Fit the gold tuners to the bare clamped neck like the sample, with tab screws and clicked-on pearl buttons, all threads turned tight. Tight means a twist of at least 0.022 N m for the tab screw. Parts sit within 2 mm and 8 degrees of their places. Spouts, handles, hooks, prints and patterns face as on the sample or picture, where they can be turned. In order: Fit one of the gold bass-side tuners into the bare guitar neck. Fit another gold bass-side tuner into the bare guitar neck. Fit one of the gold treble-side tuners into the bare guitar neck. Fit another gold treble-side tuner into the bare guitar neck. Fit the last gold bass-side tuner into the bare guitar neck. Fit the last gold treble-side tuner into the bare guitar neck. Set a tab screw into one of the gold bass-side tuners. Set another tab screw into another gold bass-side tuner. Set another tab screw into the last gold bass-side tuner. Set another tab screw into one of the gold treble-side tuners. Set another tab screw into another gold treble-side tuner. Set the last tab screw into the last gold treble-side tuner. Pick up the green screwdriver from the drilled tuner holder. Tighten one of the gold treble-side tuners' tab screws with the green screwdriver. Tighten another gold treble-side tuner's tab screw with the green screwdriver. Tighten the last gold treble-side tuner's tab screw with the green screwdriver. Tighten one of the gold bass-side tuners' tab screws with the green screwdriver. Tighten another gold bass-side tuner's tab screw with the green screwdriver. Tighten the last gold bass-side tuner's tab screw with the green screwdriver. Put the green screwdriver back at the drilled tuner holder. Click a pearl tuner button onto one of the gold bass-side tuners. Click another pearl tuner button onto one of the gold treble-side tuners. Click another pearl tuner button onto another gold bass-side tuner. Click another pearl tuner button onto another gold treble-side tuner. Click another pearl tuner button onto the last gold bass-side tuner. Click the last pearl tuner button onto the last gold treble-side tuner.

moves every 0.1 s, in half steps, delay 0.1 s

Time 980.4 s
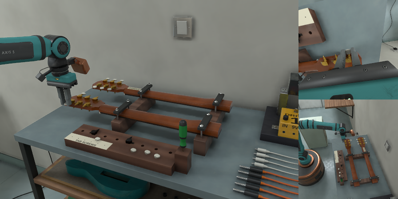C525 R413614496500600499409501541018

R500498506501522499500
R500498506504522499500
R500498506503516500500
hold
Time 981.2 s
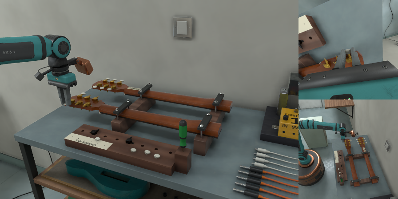C525 R412614496500600499414500551018

R500498500503488497500
R499498499501490499500
R497498497
hold
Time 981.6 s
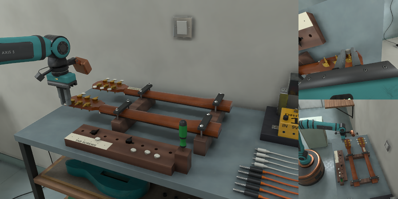C525 R413614496500600499411501546018

hold
hold
R497498500500500500510
R497498500500500500508
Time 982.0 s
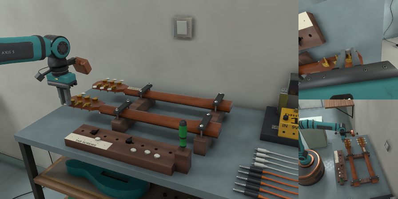C525 R413614496500600500411501546022

hold
R499496499
R500494497
R503478494
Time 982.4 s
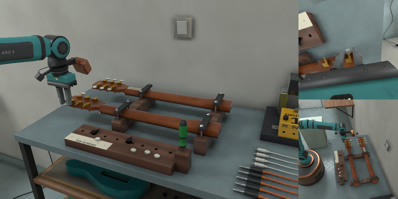C525 R413614496500600500411501546026

R509462486501498499500
R530458462506498497500
R552468435507498496503
R567486419507498496500
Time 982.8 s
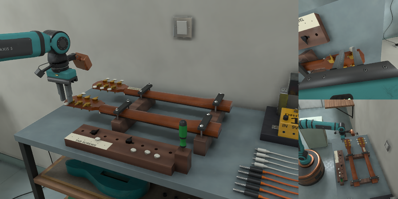C525 R418608490502600502411500545029

R573500414507498496500
R571510412509498495500
R571514412509498495500
R570514411509496495500
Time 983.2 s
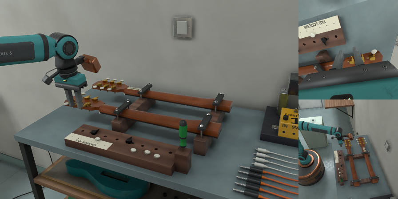C525 R431610475504600508410500544029

R570516414507496496500
R570520414507498496500
R568528418506498495500
R557532429506498495500
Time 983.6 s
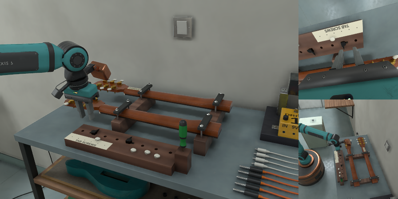C525 R445614459506599513409500542029

R542538445504498496500
R524534467
R512528483501500499500
R503516494
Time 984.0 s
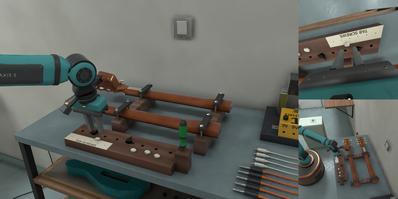C525 R451621452507599515409500541029

hold
hold
hold
R496508498500496500495
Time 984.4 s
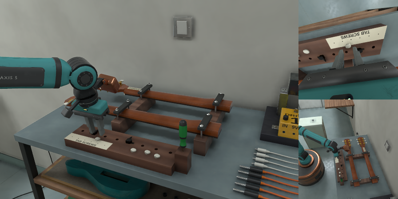C525 R451622452507599516409500542029

R494520500501494499500
R496526501
R497522500
R499514499500498500500
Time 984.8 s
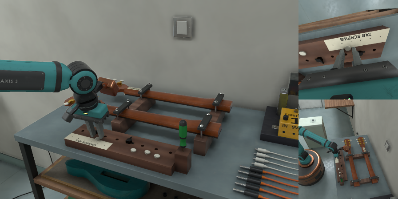C525 R451626452507598516408500539024

R499510499
hold
hold
R496498498
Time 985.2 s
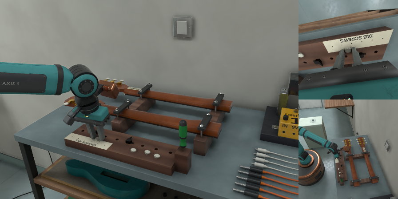C525 R451627452507598516408500538024

R496498498500500500494
hold
R499498499500500500494
hold
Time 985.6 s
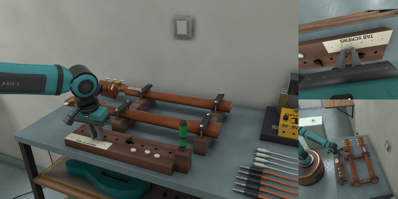C525 R451628452507598516408500538018

hold
R497498500499500499494
hold
hold
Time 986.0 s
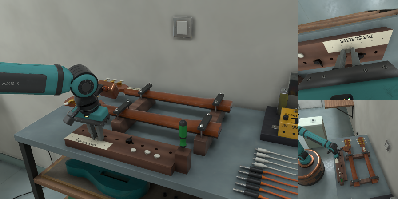C525 R451628452507599516408501538018

hold
R497490500
R497478500
R497460506
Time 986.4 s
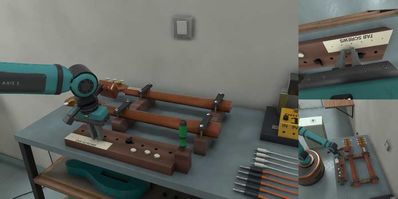C525 R451626452507599516408501538018

R494444517500502500500
R488436543
R482436569
R478446591501502501500
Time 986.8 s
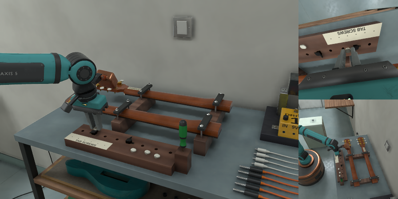C525 R449616459507599515408501539018

R475460602
R473472607501504499500
R472480608
R472482608501504499500
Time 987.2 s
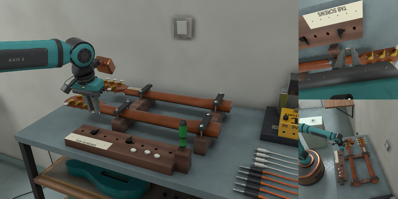C525 R445610478508599515409501541018

R472484608
R473484609501502501500
R473486609501502501500
R473490609
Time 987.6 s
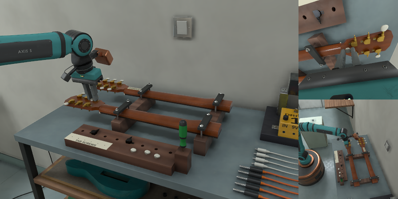C525 R440608498508599515410500543018

R473496607501502499500
R475506591501502499500
R480516573
R485524546501502501500
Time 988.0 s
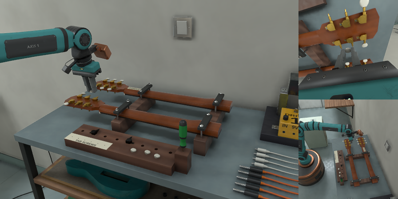C525 R436609516508599515410501544018

R492526524
R495522507
R499514501
R499506499
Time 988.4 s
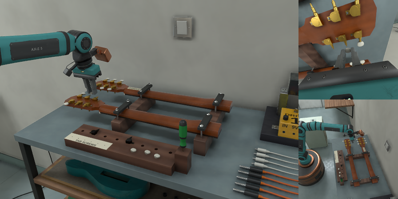C525 R435614519508598516410500544018

hold
hold
hold
R496498496
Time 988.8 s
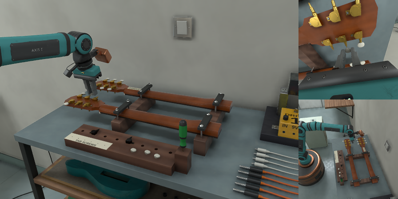C525 R435614519508598516410500544018

R496498493
R493498490
R495496488
R495496491
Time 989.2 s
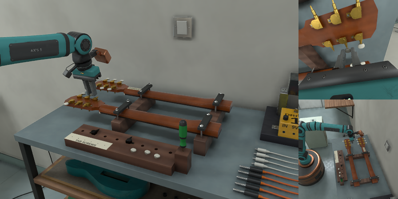C525 R435614518508598516410500544018

hold
hold
hold
R496498498500492500500
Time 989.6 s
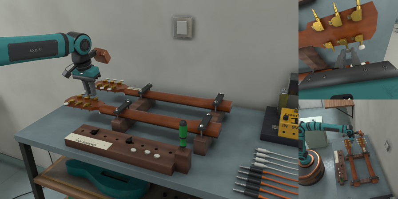C525 R434614517508599515410500544018

R495496494500484500500
R492496491
R493496490
R495498491500506500500
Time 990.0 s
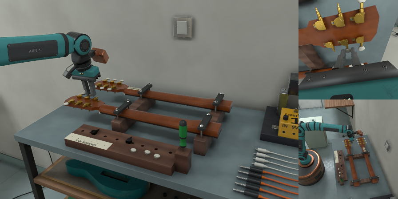C525 R434614517507598517407500538018

R495498491499516499500
R495498491497522500500
R495498491497522500500
R495498491497516503500
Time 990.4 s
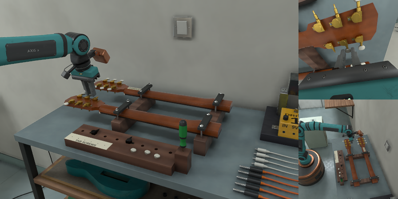C525 R434614517509598516412501547018

hold
hold
R495498491499504501500
hold
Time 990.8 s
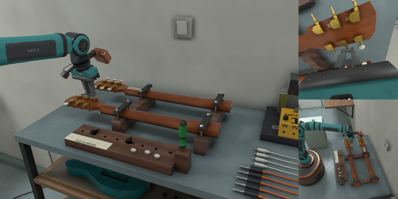C525 R434614517509598516413500550018

hold
R495498494496494501500
R496498498496488501500
R497498500497488500500
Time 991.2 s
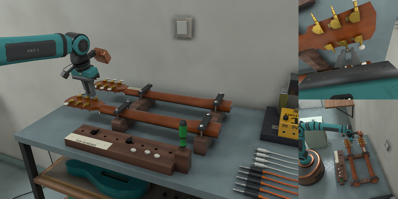C525 R434614517509598516412500547018

R499498501499494501500
hold
hold
R499498499
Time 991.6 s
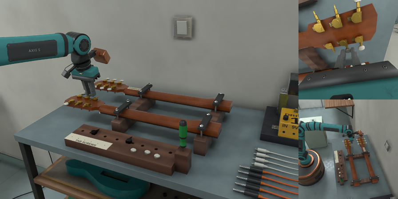C525 R434614517508599515410500544018

R497498497501500499510
R497498497501500499508
hold
hold
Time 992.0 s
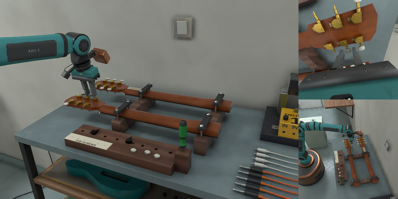C525 R434614516508598516410500544026

R499492499
R497476497500506500500
R500458494499512501500
R508446485499524501500
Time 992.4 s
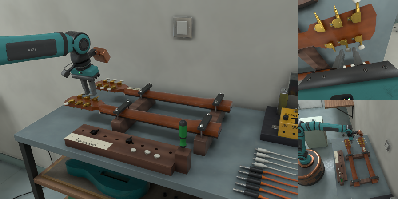C525 R434611516508598515412500547026

R517444474497534500500
R521456464497542500500
R524466458497544500500
R526480457499546501500
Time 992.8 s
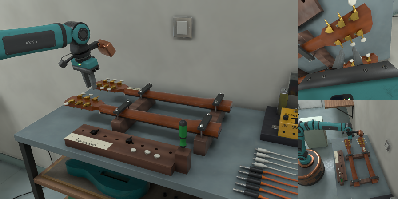C525 R438603511511599512426500567026

R527488456499544501500
R527492456499544501500
R526496457499544501500
R527498456499544501500
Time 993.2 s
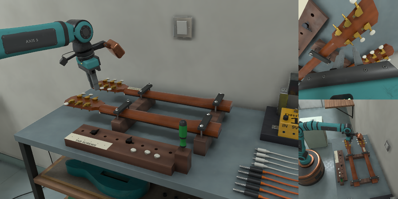C525 R443601503512599508448500586026

R527500456499544501500
R527500456499544501500
R526500457499544501500
R527502456499544501500
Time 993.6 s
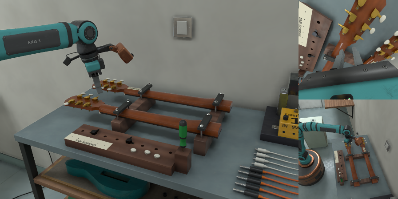C525 R449602495513599504475500597026

R526502457499544501500
R526502457499544501500
R527500456499544501500
R527502456500544503500
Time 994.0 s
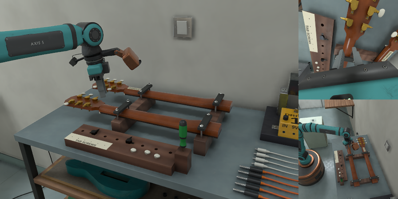C525 R454603487512599500503500600026

R527502456500544503500
R526502457500544503500
R526500457499544501500
R526502457499544501500
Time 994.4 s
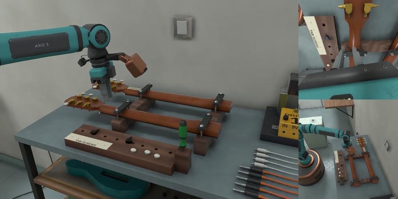C525 R460604479509600497531500595026

R526502457500544503500
R527502456501544501500
R527502456501544501500
R527502456500544500500
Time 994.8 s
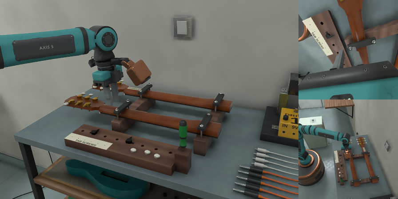C525 R465604471507600495557500582026

R526502457501544501500
R526502457501544501500
R527500456501544501500
R526500457501544501500
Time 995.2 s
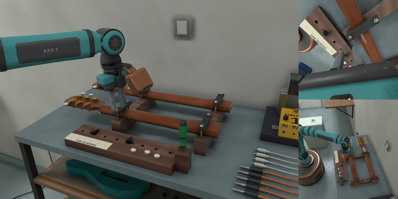C525 R471605463504600495578500563026

R526500457501544501500
R526502457501544501500
R527502456501544501500
R527502456500544500500
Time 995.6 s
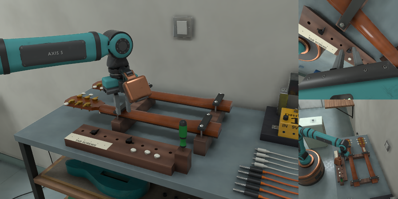C525 R476606456501600495593501538026

R527500456500544500500
R526502457501542499500
R526502457503542500500
R527504456503544500500
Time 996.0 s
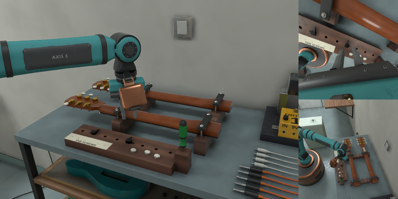C525 R481607448500600496599500511026

R527504456503544500500
R527506456503544500500
R526508457501544499500
R526512457501544499500
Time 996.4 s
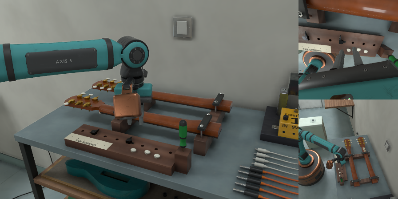C525 R487609440499600498598501482026

R524518458501544499500
R524524458503544500500
R524532461501544499500
R520540468501538499500
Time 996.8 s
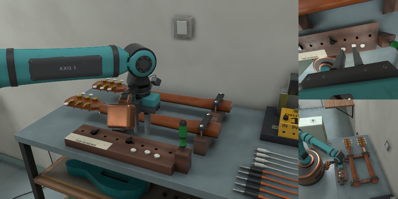C525 R492613433499600500589501455026

R514542476501532499500
R506538486500522500500
R500528492500514500500
R499514496
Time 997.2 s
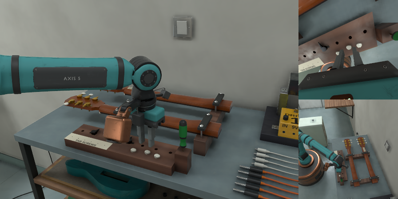C525 R494621429499600500581501441026

hold
R497498500
R497498500
hold
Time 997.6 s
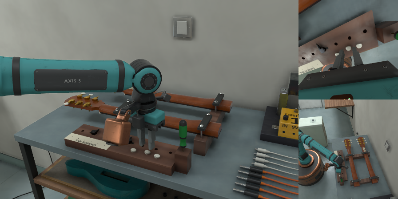C525 R494622429499600500580501440026

R499500499500500500497
R499508499
R497518497
R496524498
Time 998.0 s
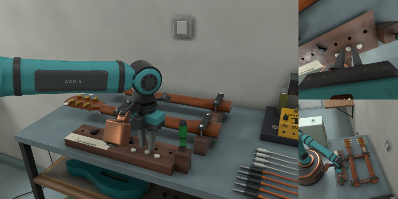C525 R494624429499600500580501440023

R497520500
R497514500
R499510499
hold
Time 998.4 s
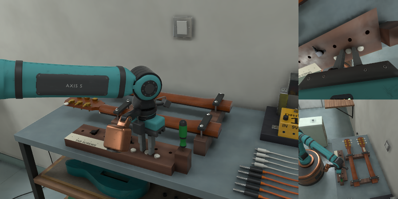C525 R494627429499600500580501440023

hold
hold
R497498500500500500494
hold
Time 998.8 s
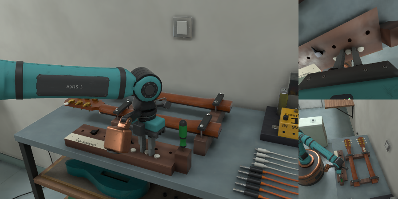C525 R494628429499600500580501440019

R497498500500500500494
hold
R499498499500500500494
hold
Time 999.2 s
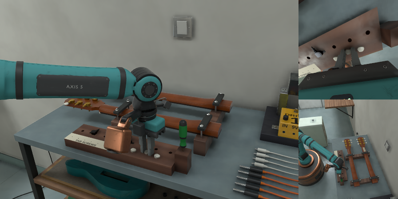C525 R494628429499600500580501440018

hold
R496490498
R496480498501498499500
R491470503501490499500
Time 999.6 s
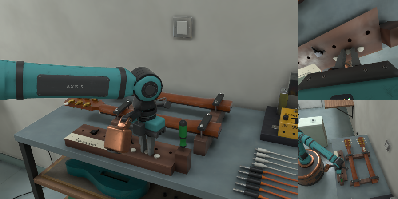C525 R494627429499600500580501440018

R486466508500480500500
R477466516500468500500
R469468523500460500500
R465472527500458500500
